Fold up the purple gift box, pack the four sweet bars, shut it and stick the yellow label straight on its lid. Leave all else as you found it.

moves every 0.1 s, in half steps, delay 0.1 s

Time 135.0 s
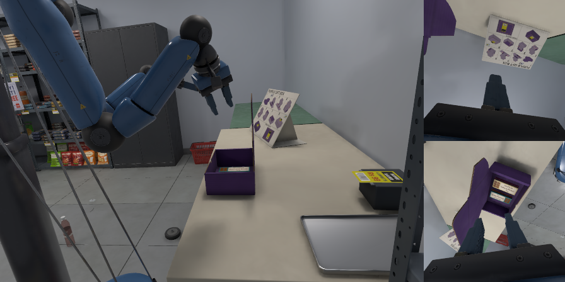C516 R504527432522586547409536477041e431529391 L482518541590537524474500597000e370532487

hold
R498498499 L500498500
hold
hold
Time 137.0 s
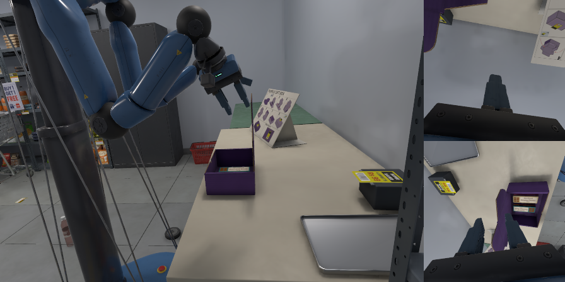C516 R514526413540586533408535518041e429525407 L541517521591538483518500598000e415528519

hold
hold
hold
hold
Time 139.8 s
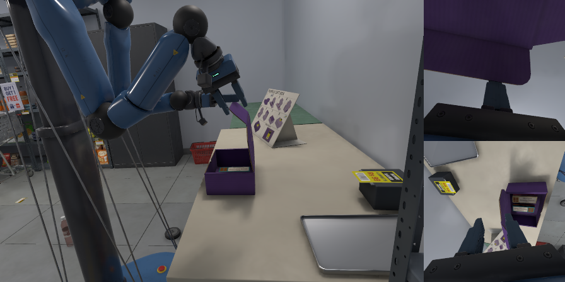C516 R513526413540586533408536518041e429526407 L522527482598502482518500598000e394526529

L484542506
L486540505
L490538506
L495530505
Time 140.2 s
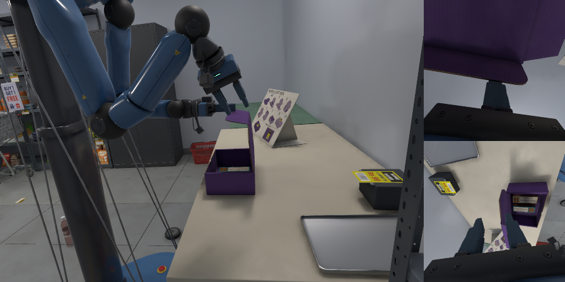C516 R513526413540586533408536518041e429526407 L518537482598503482518500598000e391525531

L499522504
hold
hold
hold
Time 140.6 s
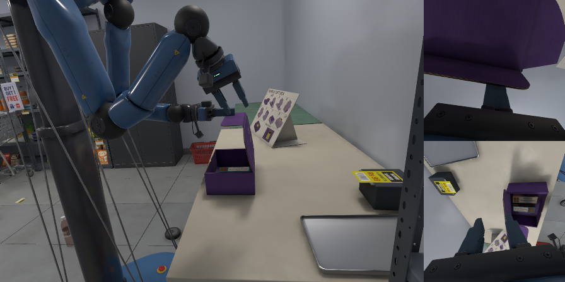C516 R513526413540586533408536518041e429525407 L517540483598503482518500598000e391525531

L501502502
R502506501499500502500 L500500506501500502500
R506522502500500508500 L495494513507506506500
R510534501501500513500 L490486516511510507500
R510532503501500511500 L490486514509510506500
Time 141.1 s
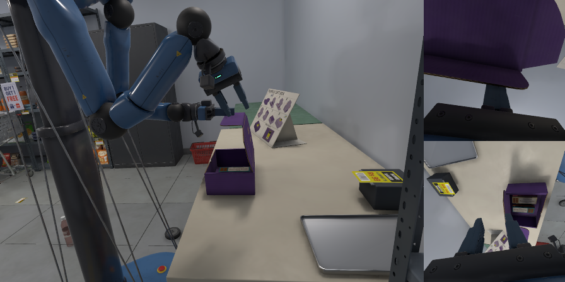C516 R514527413539586533408534518041e430525407 L517540483598504481519499598000e389524531

R506524502500500508500 L493488513505508503500
R504518501498500506500 L495490511506506502500
R504516501498500506500 L494492509505506503500
R506518500500500506500 L496492509505506503500
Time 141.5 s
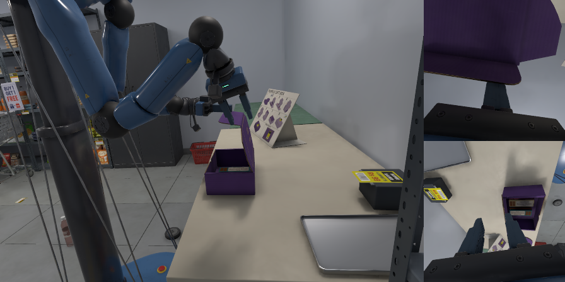C516 R516534413531589533405527518041e431525407 L515537486596510474526494596000e385523530

R506518500500500506500 L496492509505506503500
R506518500500500506500 L496492509505506503500
R506518502500500506500 L494492509505506503500
R506526502499500510500 L495492511507508504540
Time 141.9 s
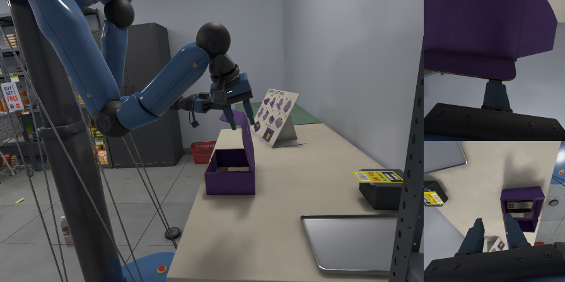C516 R517538413527590533404522518041e433524407 L514535488595513471531491595000e382522529

R508536502498500514500 L498494514511512507500
R512544501500500515500 L500494516511516507500
R514546502500500516500 L502494517513518507500
R512546501500500516500 L509498523516520510500
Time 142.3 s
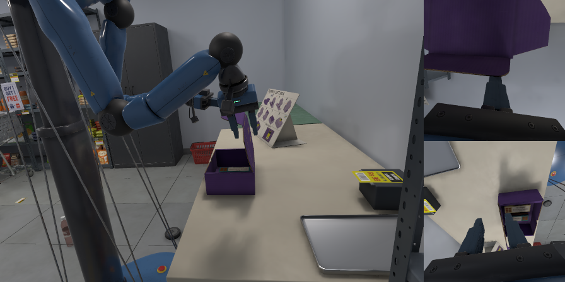C516 R519546413518593533402513518041e436523406 L513534491591520464539487591000e381522524

R512542501500500515500 L517504529519524513500
R508526500499500510500 L523510533521526514500
R504508501 L524514533523526516500
R499500502500500500500 L526514536523528516500
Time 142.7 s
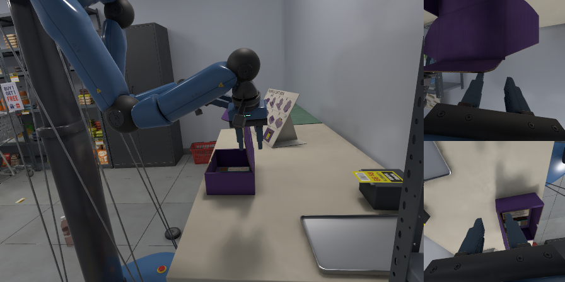C516 R521554413508594533402502518041e441522406 L516533496583531453554480582040e390525517

L526514536523528516500
L525516538523526516500
L523514537523526516500
L524512535523526514500
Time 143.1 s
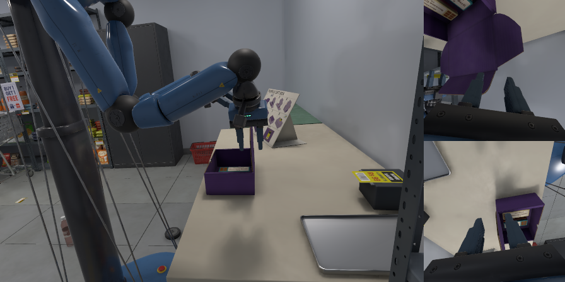C516 R521554413508594533402502518041e441522406 L521537503567548444572475565040e409528518

L523510533521526514500
L522512535521526516500
L523514533523528516500
L522516526523528514500
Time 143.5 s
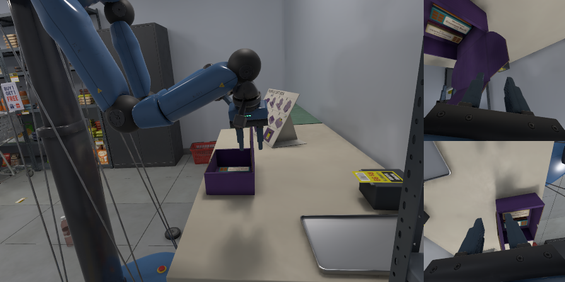C516 R521554413508594533402502518041e441522406 L527540512547566441587475542040e427527524

L522518520521526514500
L521522514521526516500
L523524508523526516500
L522526504523526514500
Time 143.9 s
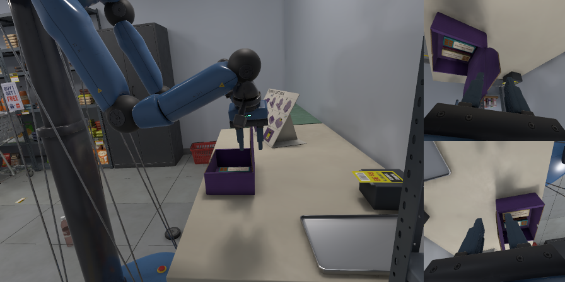C516 R521554414508594533402502518041e441522406 L531544517530578445595479522040e443523528

L521526499521526514500
L521526499521526514500
L520526501523526514500
L516522500520522511500
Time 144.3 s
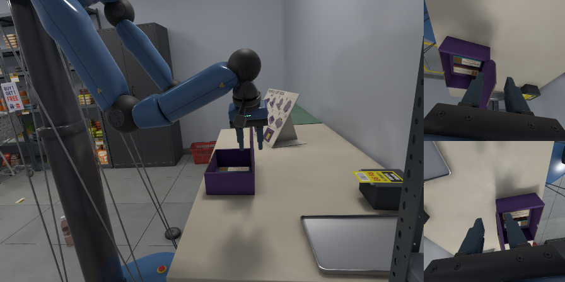C516 R521554413508594533402502518041e441522406 L536550517510588454599489499040e456517528

L513516499514516508500
L506508500507510504500
L502502501
hold
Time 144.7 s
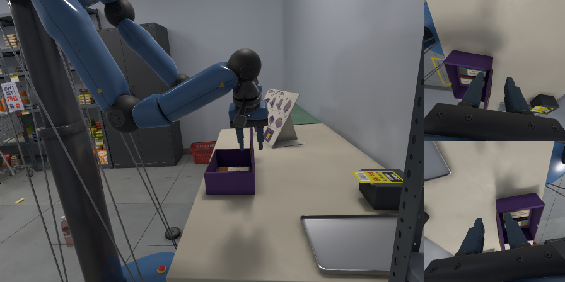C516 R521554413508594533402502518041e441522406 L540554517496594465598498483040e464512526

hold
R502506509 L499506489
R505514520 L497516479
R504524532 L494524467
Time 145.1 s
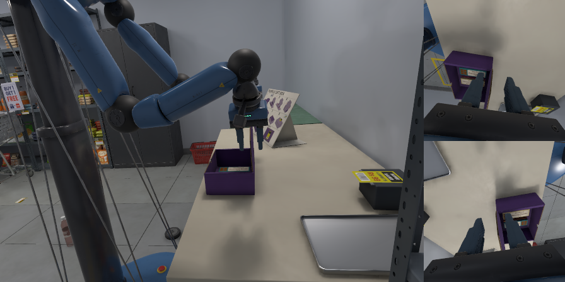C516 R521555414508594533402502518041e441522406 L540555517496594466598498482040e464512526

R505528538 L493526463502500501500
R506524534 L494524466
R504516526 L494518474
R500508515 L497510487
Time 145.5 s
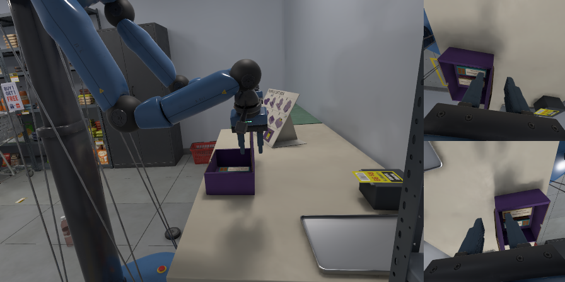C516 R522560421507594533402502518041e440522409 L539560510496594467598498482040e462514523

hold
L500498500
R500498500500500500460 L500498500500500500460
hold
hold
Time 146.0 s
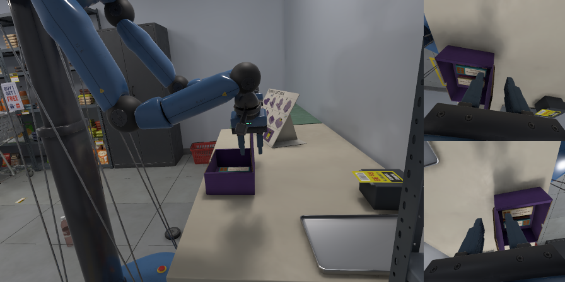C516 R523561423508594533402502518041e440522409 L538562508496594467598498482040e461514522

hold
hold
hold
hold
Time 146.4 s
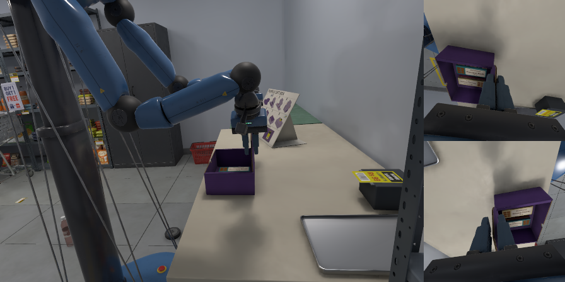C516 R523561423508594533402502518009e440522409 L538562508495594467598498482006e461514522

hold
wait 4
L502498501
hold
hold
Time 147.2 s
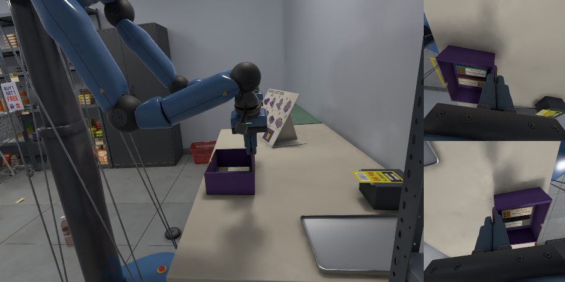C516 R523561423507594533402502518006e440522409 L538562508495594467598499482006e462514522

hold
R492500500500510494500 L491498502497490495500
R483502502501518490500 L483498502496482491500
R478502505499520487500 L477500502497480489500
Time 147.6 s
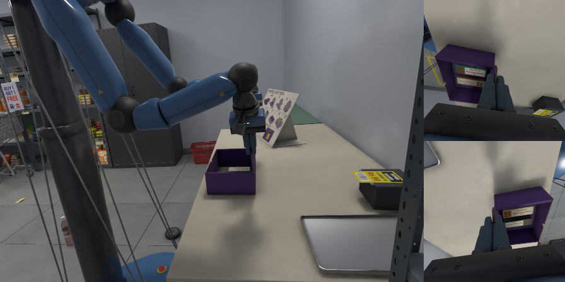C516 R522561424512594532403504522006e438523409 L538562508499594466599496487006e460515522

R478502505501522490500 L479500503496478491500
R480502505502528494500 L479500501495472495500
R482504508503534497500 L482502499496466499500
R483504508504538499500 L482502497496462501500
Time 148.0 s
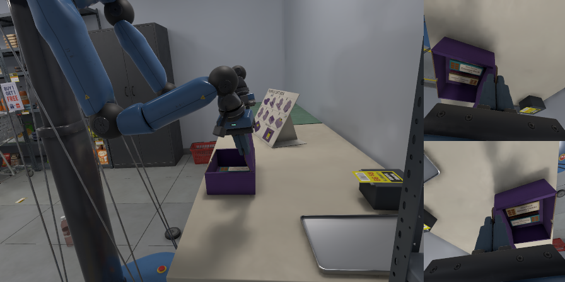C516 R518562425524593529409510541006e428526411 L533562508512593464599490506006e449521522

R483502510504538499500 L481502495496460501500
R484502512502538499500 L481502495496462501500
R484502514502538499500 L481502493496462501500
R486502515504538499500 L482500489498462501500
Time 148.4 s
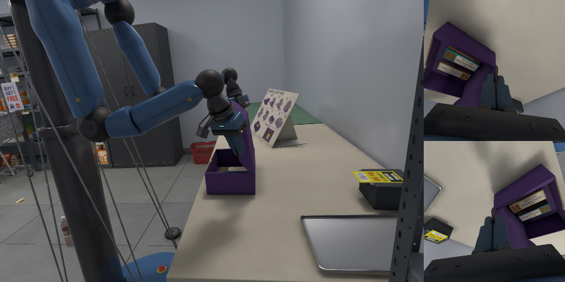C516 R514562427532591524425509566006e419528411 L529562508522591466593491535006e439524521

R488502515504538499500 L483500487498462501500
R490502516502538499500 L483502487496462501500
R491502518502538499500 L485502488496462501500
R491502518504538499500 L485502486496464501500
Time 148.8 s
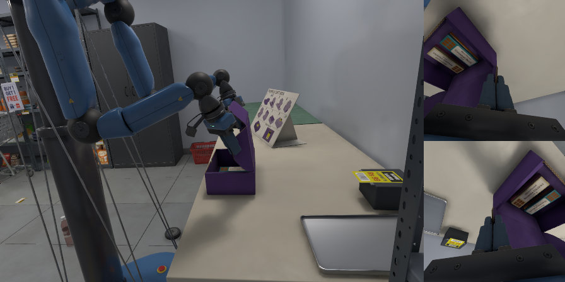C516 R512563430538591517445508583006e412528412 L526563506530591470581493559006e430526520

R491502518504538499500 L486502484496464499500
R493502519503538497500 L484502483497464497500
R493504519502536494500 L484502483495464497500
R493506519502536492500 L486504484493464494500
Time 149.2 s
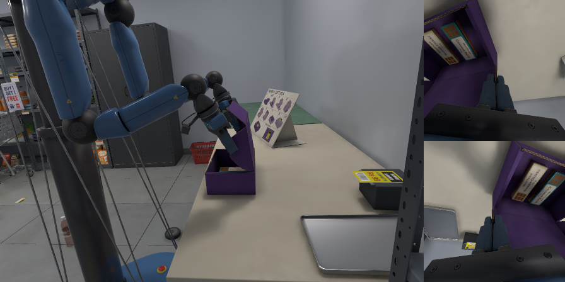C516 R510563434543590508471505596006e408528412 L523563503538590478561494579006e422528519

R491506518504536491500 L486506484492466492500
R491508518505534489500 L484506483492468492500
R491510518504532486500 L484508483490468489500
R490512516502532484500 L483512485489468485500
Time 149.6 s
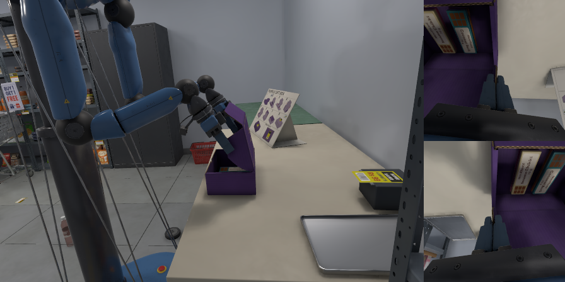C516 R508564438552585496502503600006e405528410 L519564500549586485534497594006e413528519

R488514515503528480500 L483514487490472483500
R486518513502522476500 L482518491490480477500
R485522511499516471500 L481522495489486472500
R482526506496508468500 L480526499492494469500
